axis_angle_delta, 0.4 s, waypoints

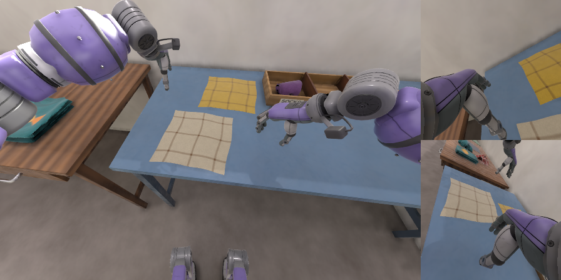R 451 -190 102, 0 0 -100, 70 72 0, 62, tips 15 8 125, 21 86 125, 4 86 126, -13 86 122. L 686 164 162, 10 1 -99, -99 -10 -10, 96, tips 15 12 123, 21 -104 125, 4 -106 125, -12 -107 122. Base. Head 0 54. Camera 179 1 451, 59 0 -81, 0 -100 0

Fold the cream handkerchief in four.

right position: 0.0 -0.1 0.0; rotation: 0.99 -0.08 -0.07 0.1; gripper: 6.3; thumb: 0.0 0.0 0.0; index: 0.0 0.0 0.0; middle: 0.0 0.0 0.0; ring: 0.0 0.0 0.0
left position: 0.0 -0.1 0.0; rotation: 0.99 0.15 0.04 0.1; thumb: 0.0 0.0 0.0; index: 0.0 -0.1 -0.1; middle: 0.0 0.0 0.0; ring: 0.0 0.1 0.0
base: -0.9 3.2 1.3
head: -0.1 0.0
